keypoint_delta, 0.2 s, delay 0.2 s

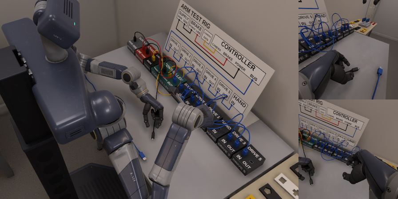R 162 885 688, -18 94 29, 85 0 53, 15, tips 15 26 124, 15 68 126, 6 43 74, -10 40 66, -21 39 59. L 21 1077 817, -8 75 -66, -99 -1 10, 14, tips 15 -26 124, 16 -68 125, 6 -44 74, -10 -40 66, -21 -39 59. Base. Camera 1117, 0 74 67, 100 0 0

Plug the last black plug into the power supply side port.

R500500499t500500500i500500500m500500500r500500499l500500500 L501521474517500497488499501t501486497i501514497m500500497r500500497l500499498 B500500500
